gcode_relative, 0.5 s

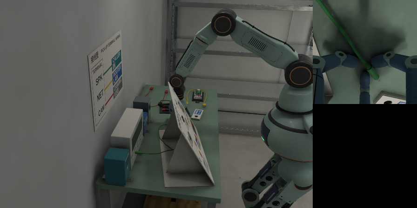R 491 -97 2, -4 -3 -100, -29 -95 4, 26, tips 0 -21 133, 18 10 133, -18 10 133. Base. Camera 378 1297 797, 15 -89 -44, -99 -17 1

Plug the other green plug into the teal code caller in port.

G91 G1 X-0.3 Y-0.1 Z-2.9 A0.0 B0.0 C0.0 S15.4
M100 (thumb) 0.0 5.3 -0.5
M100 (index) -4.7 -2.9 0.0
M100 (middle) 5.1 -3.0 0.1
